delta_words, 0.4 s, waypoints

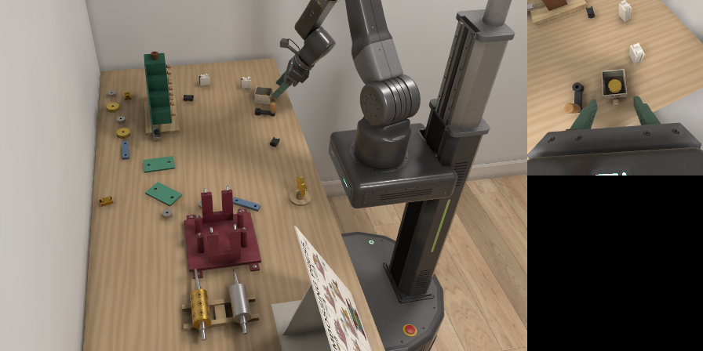R 68 1043 1600, -56 82 11, 18 -1 98, 66. Base. Camera 1097, 1 67 74, 100 -2 0

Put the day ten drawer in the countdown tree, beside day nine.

R left 24 down 34 away 5 ccw 1 B500500500
